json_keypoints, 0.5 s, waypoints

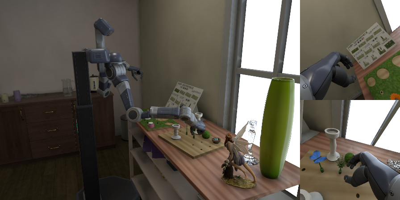R 538 -442 70, 10 41 -90, 99 -12 5, 28, tips 15 26 125, 24 69 125, 7 68 125, -10 40 66, -22 39 60. L 402 300 334, 34 -4 -94, -93 11 -34, 28, tips 15 -26 124, 23 -68 125, 6 -69 125, -10 -41 66, -21 -39 59. Base. Camera -207 -1559 638, 35 90 -25, 93 -36 -2
{"right": {"points": [526.3, -491.4, 178.6, 514.4, -438.8, 68.7, 561.9, -444.5, 71.3], "thumb": [15.2, 25.6, 124.6], "index": [23.9, 68.6, 125.2], "middle": [6.5, 68.3, 125.2], "ring": [-9.7, 40.4, 65.7], "little": [-21.5, 39.0, 59.7]}, "left": {"points": [361.7, 304.6, 446.6, 380.0, 302.5, 325.7, 424.6, 297.0, 341.9], "thumb": [14.9, -25.7, 124.1], "index": [23.5, -68.3, 125.1], "middle": [6.2, -68.7, 125.1], "ring": [-9.7, -40.5, 65.7], "little": [-21.5, -39.5, 59.3]}, "base": [0.0, 0.0, 0.000]}

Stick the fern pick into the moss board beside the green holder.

{"right": {"points": [533.0, -460.3, 145.5, 521.1, -407.2, 35.8, 569.1, -412.6, 38.7], "thumb": [15.0, 25.6, 124.6], "index": [23.8, 68.3, 125.2], "ring": [-9.8, 40.9, 65.2], "little": [-21.4, 39.2, 59.5]}, "left": {"points": [361.8, 304.6, 446.5, 380.0, 302.4, 325.5, 424.8, 296.9, 341.8], "thumb": [15.0, -24.9, 124.1], "index": [23.4, -68.2, 125.0], "middle": [6.1, -68.8, 125.1], "ring": [-9.7, -40.5, 65.2], "little": [-20.9, -39.4, 58.8]}, "base": [0.0, -0.1, 0.000]}
